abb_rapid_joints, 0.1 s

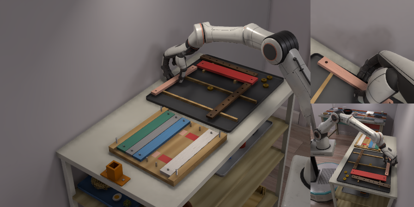R joints 33 42 66 3 40 -31, 764 -391 37, 3 -1 -100, 93 -36 3, 37, tips 21 37 177, 34 95 178, 9 96 178, -14 57 94, -30 55 85. Torso joints 378. Base. Camera 121 1349 1132, 33 -77 -55, -93 -37 -4
MoveAbsJ [32.7,42.2,65.8,2.8,40.1,-30.5], vmax, fine, tool0;
g_MoveTo 37.1;
Set_thumb [21.0,37.2,176.7];
Set_index [34.0,95.4,178.0];
Set_middle [8.6,95.8,177.7];
Set_ring [-13.8,57.1,94.0];
Set_little [-30.1,55.4,84.6];
Set_torso [378.5];
Set_base [0.0,0.0,0.0];

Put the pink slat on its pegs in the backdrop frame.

g_MoveTo 29.3;
Set_thumb [21.0,43.2,176.7];
Set_index [34.0,89.4,178.0];
Set_middle [8.6,90.8,177.8];
Set_ring [-13.9,57.1,94.2];
Set_little [-30.0,56.0,84.0];
